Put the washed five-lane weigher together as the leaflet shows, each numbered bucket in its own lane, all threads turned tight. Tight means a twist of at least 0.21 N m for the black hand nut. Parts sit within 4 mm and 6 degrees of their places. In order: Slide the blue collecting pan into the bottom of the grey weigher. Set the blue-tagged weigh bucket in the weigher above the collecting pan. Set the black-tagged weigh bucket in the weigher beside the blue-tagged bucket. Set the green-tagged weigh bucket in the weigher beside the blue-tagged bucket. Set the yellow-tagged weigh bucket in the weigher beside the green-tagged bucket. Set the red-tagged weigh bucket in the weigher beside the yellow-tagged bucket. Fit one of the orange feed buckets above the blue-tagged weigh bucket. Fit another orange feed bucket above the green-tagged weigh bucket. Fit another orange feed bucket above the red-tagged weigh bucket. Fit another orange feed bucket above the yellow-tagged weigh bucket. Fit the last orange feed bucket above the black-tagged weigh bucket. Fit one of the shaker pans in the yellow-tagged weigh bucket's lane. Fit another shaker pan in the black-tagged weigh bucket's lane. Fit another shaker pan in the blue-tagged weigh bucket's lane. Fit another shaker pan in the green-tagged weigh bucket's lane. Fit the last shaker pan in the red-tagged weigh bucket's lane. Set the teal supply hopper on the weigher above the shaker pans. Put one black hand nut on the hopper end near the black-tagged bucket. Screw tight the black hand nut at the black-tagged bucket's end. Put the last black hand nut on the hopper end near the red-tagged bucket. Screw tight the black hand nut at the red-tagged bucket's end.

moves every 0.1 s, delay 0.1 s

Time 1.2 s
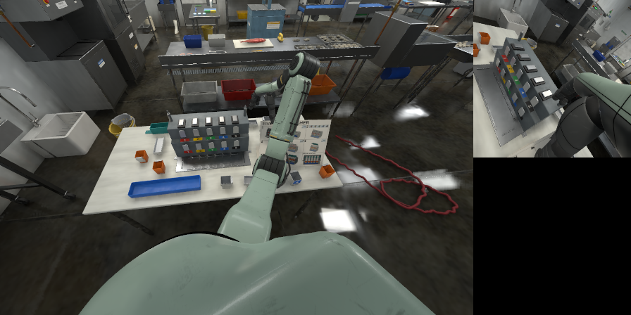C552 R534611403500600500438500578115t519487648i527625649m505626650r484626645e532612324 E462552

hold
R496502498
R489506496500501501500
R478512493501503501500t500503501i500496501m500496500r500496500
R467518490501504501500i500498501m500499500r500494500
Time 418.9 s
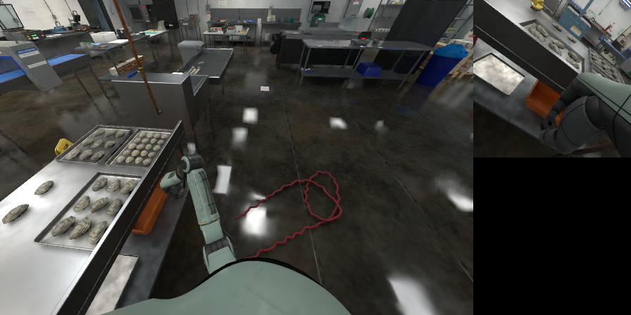C545 R430672358500600500401500514012t520534649i521575650m509554576r487552568e489655287 E521545

B539497446
R502500501 B542497445
B544497442
B545496438
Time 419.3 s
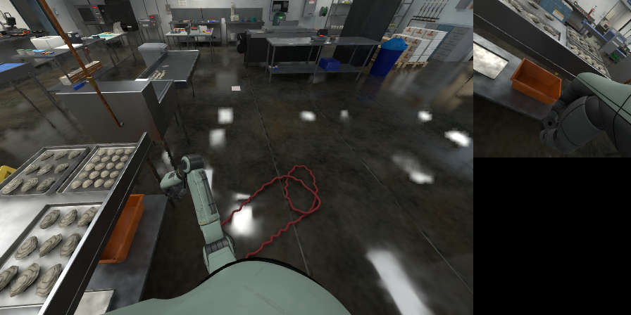C545 R430672357500600500401500514012t520534649i521575650m509554576r487552568e488655285 E521545

B547496436
B548496437
B549496436
B549496435
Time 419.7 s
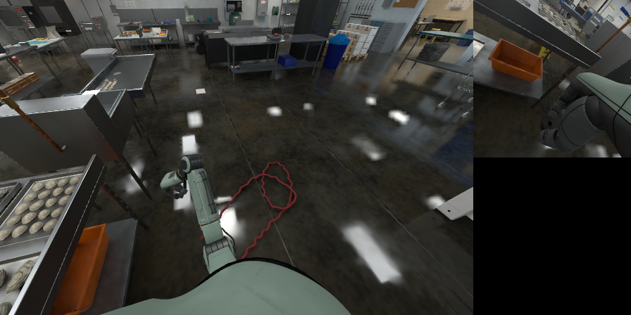C545 R430672357500600500401500514012t520534649i521575650m509554576r487552568e488655285 E521545

B548496436
B547496437
B546497439
B544497442
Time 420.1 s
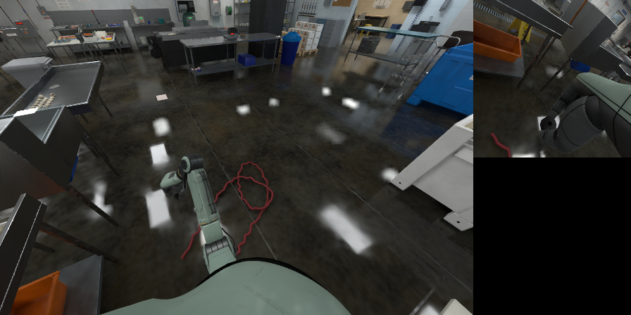C545 R430672357500600500401500514012t520534649i521575650m509554576r487552568e488655285 E521545

B541497443
B538497447
B535497454
B532498460
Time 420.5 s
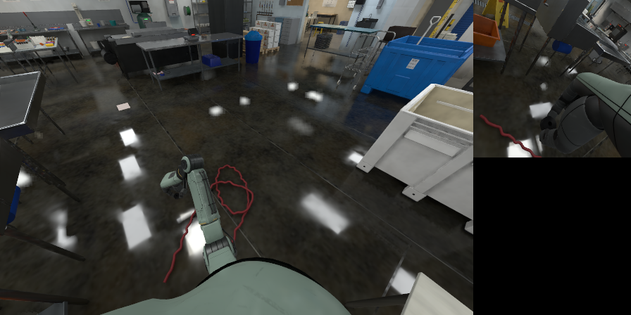C545 R430672357500600500401500514012t520534649i521575650m509554576r487552568e488655286 E521545

B528498466
R499499499 B523498472
B518499478
R499499498 B514499484
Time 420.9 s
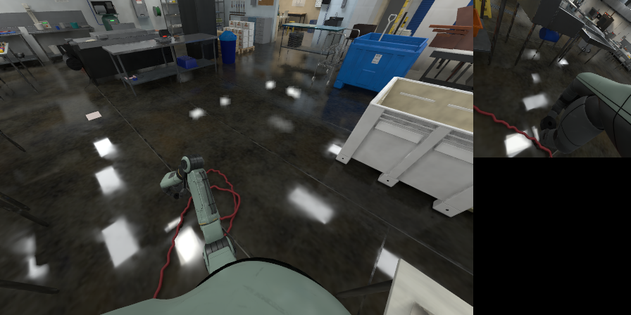C545 R430672357500600500401500514012t520534649i521575650m509554576r487552568e489655286 E521545

R498500498 B510499489
R499500499 B505499494
B502499497
B503499496
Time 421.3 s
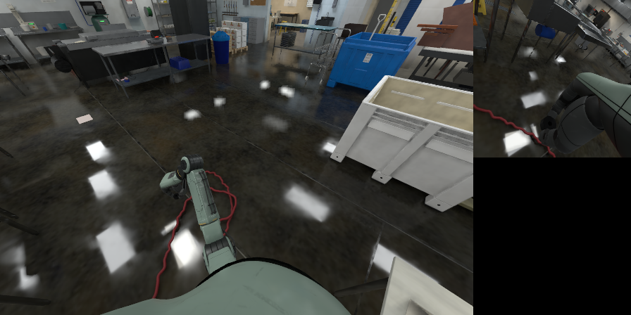C545 R429672357500600500401500514012t520534649i521575650m509554576r487552568e490655287 E521545

B508499494
B513499493
B517499494
B521499495
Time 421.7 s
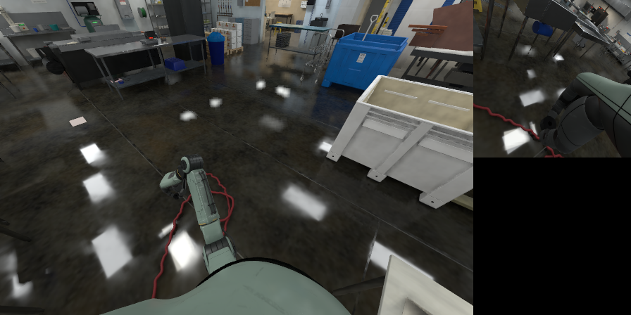C545 R430672357500600500401500514012t520534649i521575650m509554576r487552568e490655287 E521545

B526499494
B530499494
B533500494
B537500492
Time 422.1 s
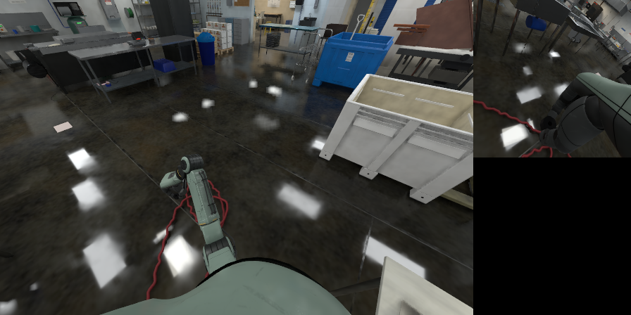C545 R430672357500600500401500514012t520534649i521575650m509554576r487552568e489655286 E521545

B541500488
B543500486
B546500484
B550500482
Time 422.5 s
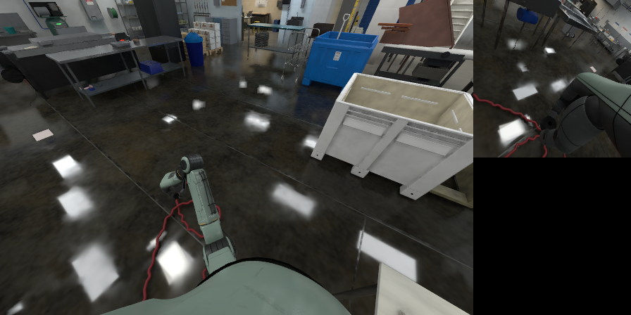C545 R430672357500600500401500514012t520534649i521575650m509554576r487552568e489655285 E521545

B553500480
B555500477
B558500475
B560500473
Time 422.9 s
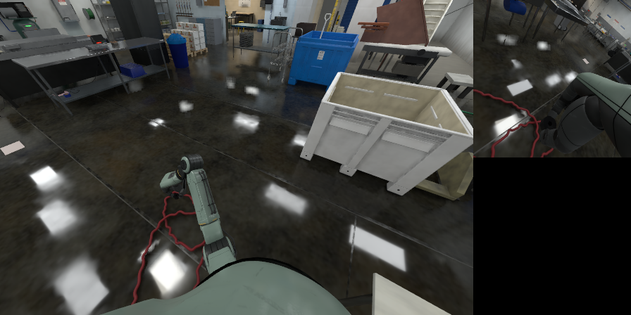C545 R430672357500600500401500514012t520534649i521575650m509554576r487552568e489655285 E521545

B561500471
R501500501 B562499469
B564499467
B566499468
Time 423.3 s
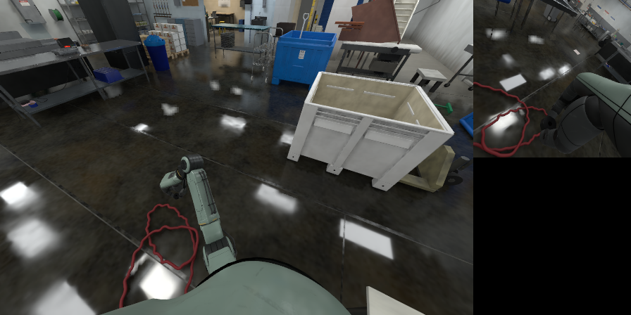C545 R430672357500600500401500514012t520534649i521575650m509554576r487552568e488655284 E521545

B566499467
B566499466
B566499466
B566498466
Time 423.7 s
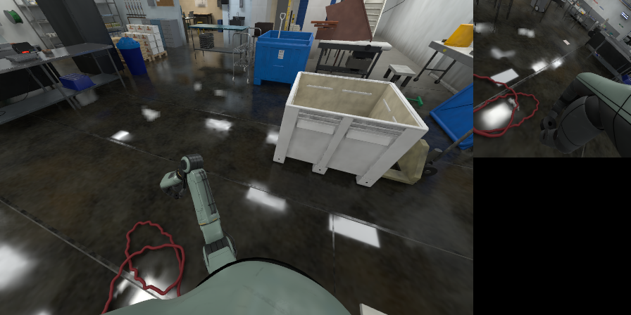C545 R430672357500600500401500514012t520534649i521575650m509554576r487552568e488655284 E521545

B566498466
B565498468
B564498469
B563499469
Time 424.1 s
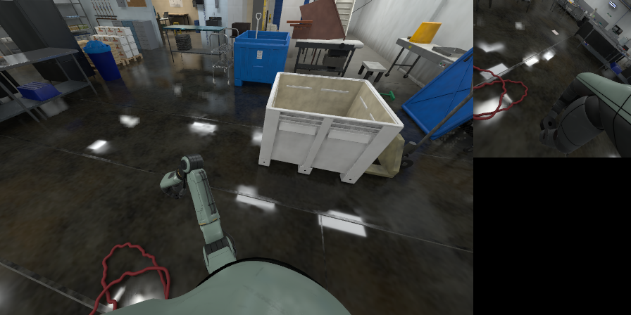C545 R430672357500600500401500514012t520534649i521575650m509554576r487552568e488655284 E521545

B562499470
B560498469
B558498471
B555499474
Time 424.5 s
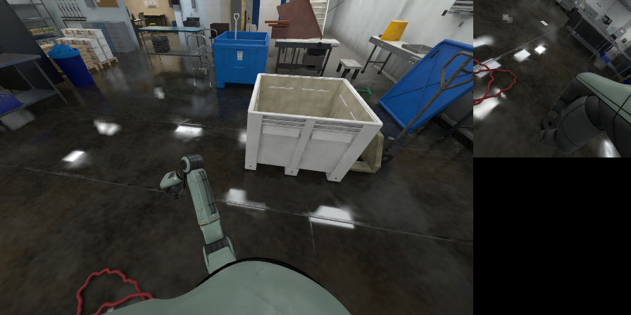C545 R430672357500600500401500514012t520534649i521575650m509554576r487552568e488655285 E521545

B552499476
B550499475
B547499476
B544499478
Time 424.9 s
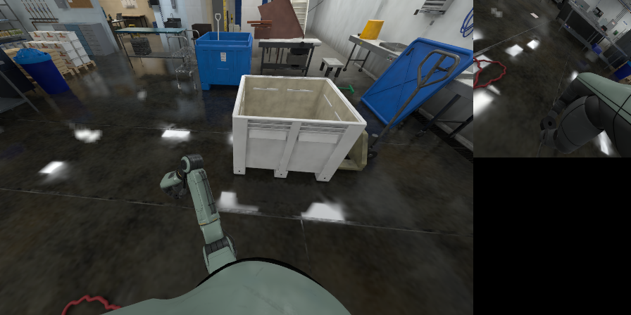C545 R430672357500600500401500514012t520534649i521575650m509554576r487552568e489655285 E521545

B541499480
B537499482
R499499498 B533499484
B529499487
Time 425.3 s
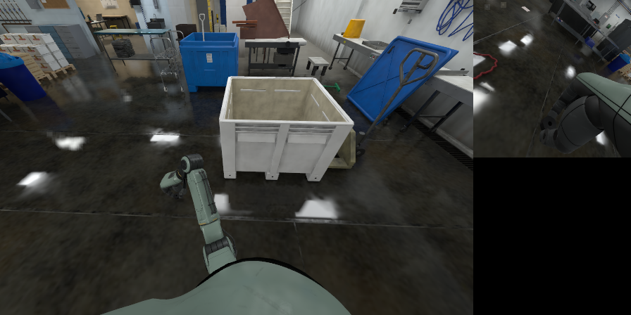C545 R430672357500600500401500514012t520534649i521575650m509554576r487552568e490655288 E521545

B526500489
B522500491
R500500500 B517500491
B512500493
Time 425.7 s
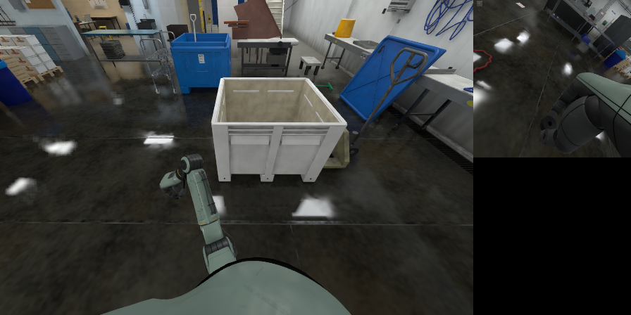C545 R430672357500600500401500514012t520534649i521575650m509554576r487552568e490655287 E521545

B508500495
B505500497
hold
hold
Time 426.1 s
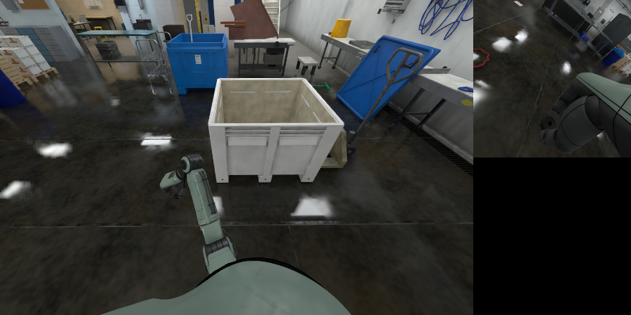C545 R430672357500600500401500514012t520534649i521575650m509554576r487552568e490655288 E521545

hold
E498500
E485500
E463500
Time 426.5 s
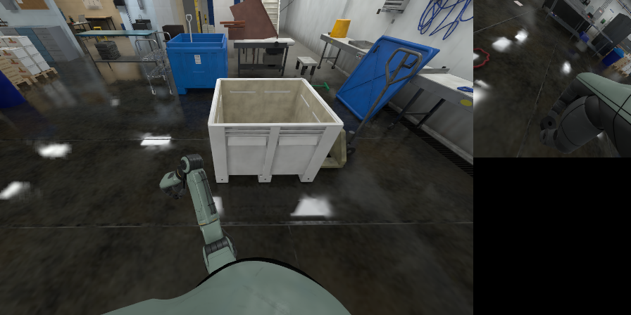C545 R429672357500600500401500514012t520534649i521575650m509554576r487552568e490655288 E521545

E434500
E405500
E379500
E358500
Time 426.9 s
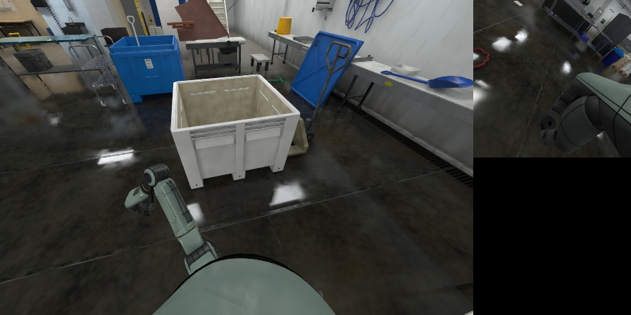C545 R395672328500600500401500484012t520534649i521575650m509554576r487552568e474655281 E504545

E344500
E337500
E337500
E344500
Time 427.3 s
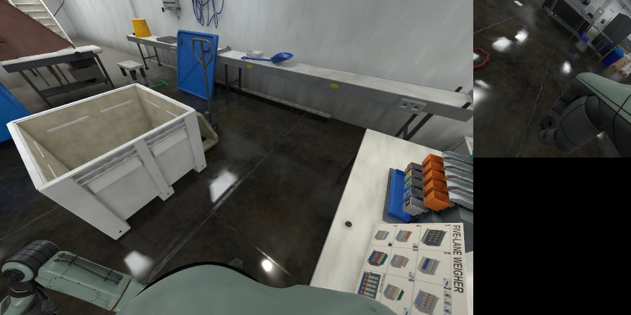C545 R358672237500600500433500425012t520534649i521575650m509554576r487552568e449655250 E465545

E358500
E378500
E404500
E435500
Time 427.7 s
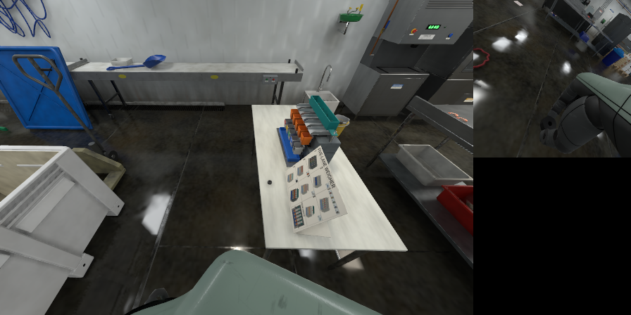C545 R380672151500600500488500401012t520534649i521575650m509554576r487552568e448655214 E430545

hold
hold
hold
hold
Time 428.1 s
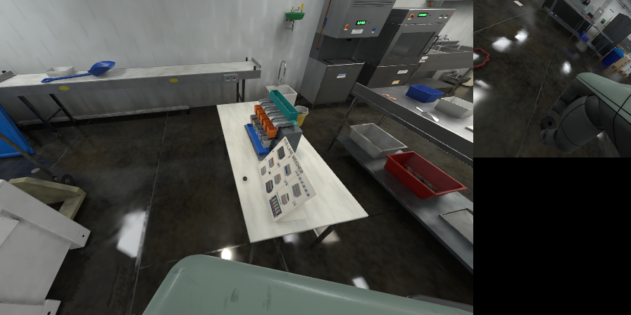C545 R395672132500600500505500400012t520534649i521575650m509554576r487552568e451655204 E420545

hold
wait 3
B503500497
B507500493
B510500489
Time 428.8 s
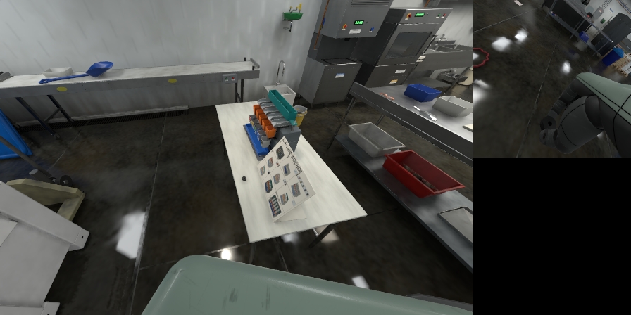C545 R395672131500600500505500400012t520534649i521575650m509554576r487552568e451655204 E420545

B513500485
B517500481
B520500478
R499500501 B523499474
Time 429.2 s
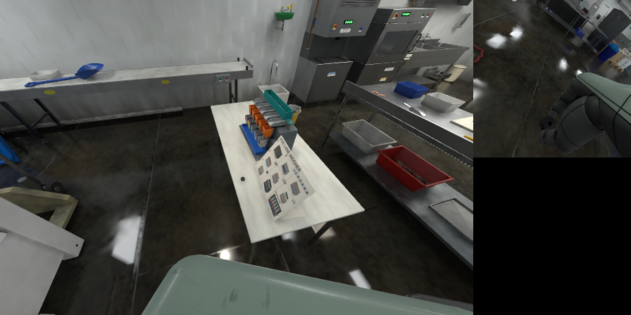C545 R395672131500600500505500400012t520534649i521575650m509554576r487552568e452655204 E420545

B527499470
B531499468
B534499465
B536499460
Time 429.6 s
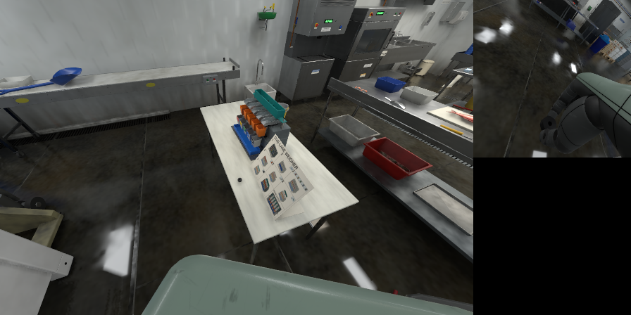C545 R395672131500600500505500400012t520534649i521575650m509554576r487552568e453655203 E420545

R499500501 B539498456
B542498453
B545498452
B547498450
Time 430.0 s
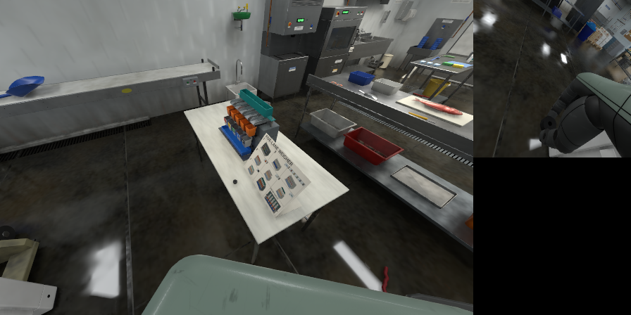C545 R395672132500600500505500400012t520534649i521575650m509554576r487552568e454655203 E420545

B550497446
B552497443
Rt501513496 B554497441
B556497440
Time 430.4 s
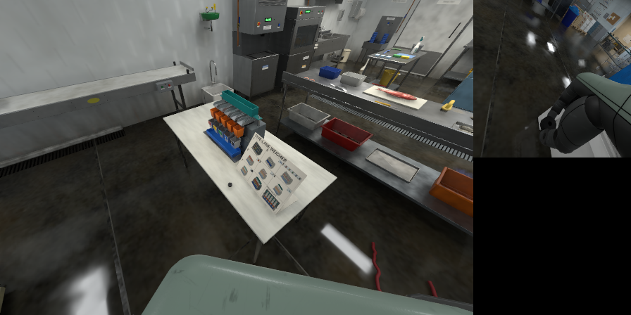C545 R395672132500600500505500400012t520534649i521575650m509554576r487552568e455655203 E420545

B558497437
B559496435
B561496433
B562496434
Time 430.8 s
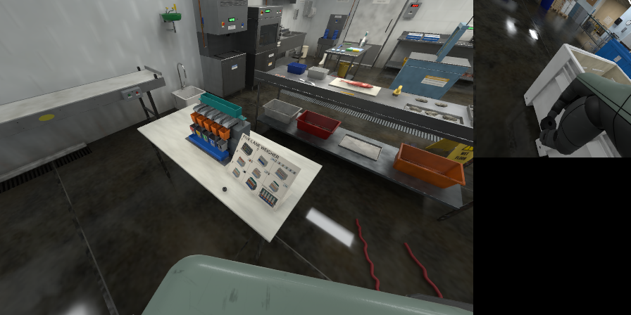C545 R395672132500600500505500400012t520533649i521575650m509554576r487552568e451655205 E420545

B562496433
R500499501 B563496431
B564496431
B565495430
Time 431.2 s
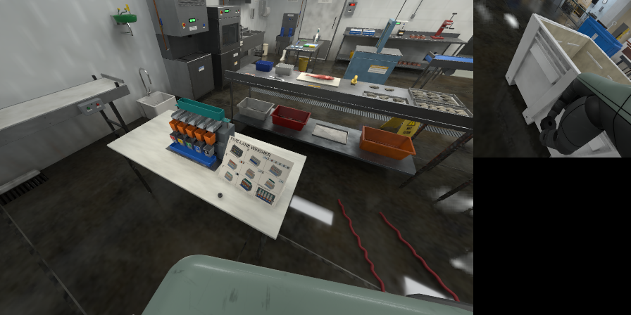C545 R395672132500600500505500400012t520533649i521575650m509554576r487552568e455655203 E420545

B565495429
B564495431
B564495432
B564495432
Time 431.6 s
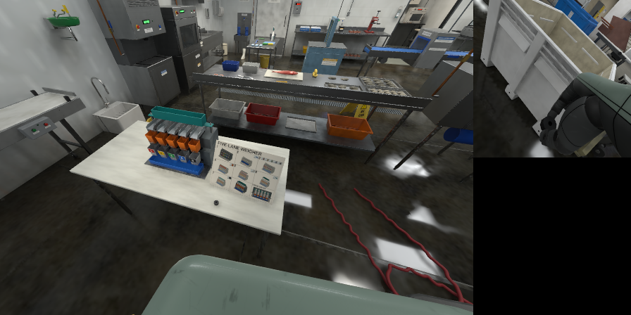C545 R395672132500600500505500400012t520533649i521575650m509554576r487552568e456655202 E420545

B563495433
B562496433
B561496435
B561496434
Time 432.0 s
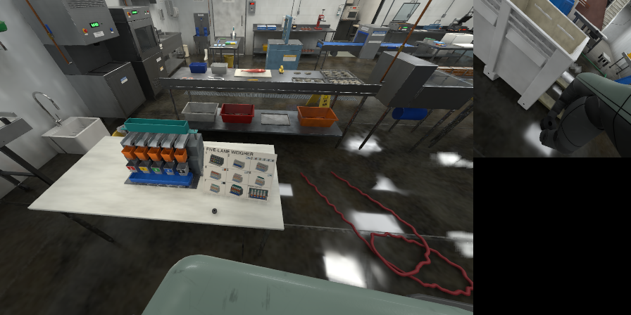C545 R395672132500600500505500400012t520533649i521575650m509554576r487552568e456655202 E420545

B559496436
B558496439
B556496441
B554496443
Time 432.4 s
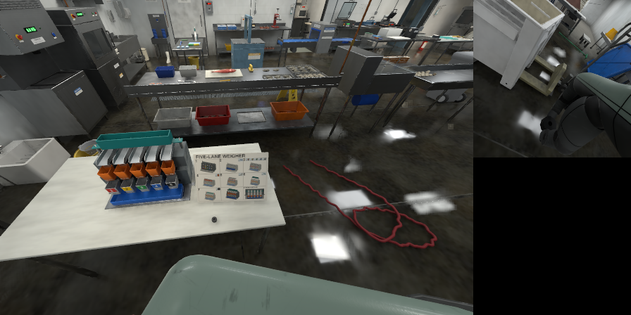C545 R395672132500600500505500400012t520533649i521575650m509554576r487552568e455655203 E420545

B551497446
B549497450
B547497452
R501500500 B545498455
